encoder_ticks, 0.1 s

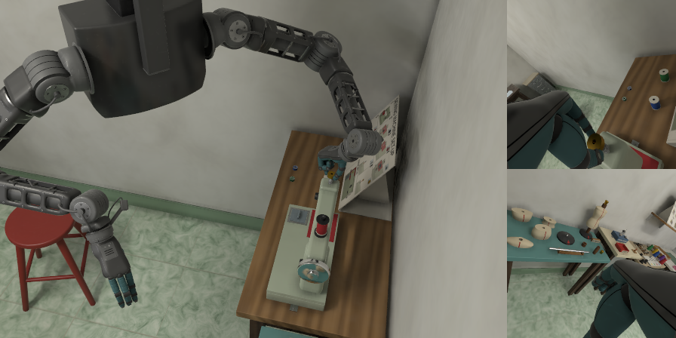R joints -16 57 -22 133 10 -63 55, 373 -258 269, 0 0 -100, 100 -1 0, 96, tips 15 -12 123, 21 106 124, 4 106 125, -13 107 122. L joints 16 68 -34 98 85 -107 -148, 332 443 277, 3 -1 -100, 98 20 3, 10, tips 16 -29 124, 15 -62 126, 7 -45 63, -10 -43 56. Torso joints 560. Base. Camera 1165 -375 1355, -62 39 -68, 52 85 2
1861,2694,1795,3566,2163,1327,2672,96,15,-12,123,21,106,124,4,106,125,-13,107,122,2229,2819,1656,3160,3016,835,363,10,16,-29,124,15,-62,126,7,-45,63,-10,-43,56,560,0,0,2048

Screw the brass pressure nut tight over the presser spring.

1861,2696,1797,3568,2166,1327,2672,96,15,-12,123,21,106,124,4,106,125,-13,107,122,2268,2819,1603,3175,2979,817,300,0,16,-33,123,16,-57,125,7,-45,63,-10,-43,56,559,0,0,2048
